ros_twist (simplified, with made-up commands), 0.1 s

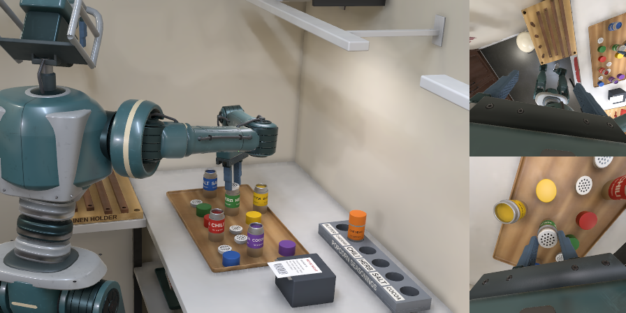R 519 -332 103, -3 -6 -100, -95 31 1, 40. L 393 140 517, 0 0 -100, 0 -100 0, 110. Base. Camera -1436 -772 933, 91 21 -35, 23 -97 4

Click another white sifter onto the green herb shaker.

right_twist: {linear: {x: 0.000, y: 0.000, z: 0.000}, angular: {x: 0.00, y: 0.02, z: -0.04}}
right_gripper: {position: 0.058}
left_twist: {linear: {x: 0.000, y: 0.000, z: 0.000}, angular: {x: 0.00, y: 0.00, z: 0.00}}
left_gripper: {position: 0.110}
cmd_vel: {linear: {x: 0.000, y: 0.000}, angular: {z: 0.00}}
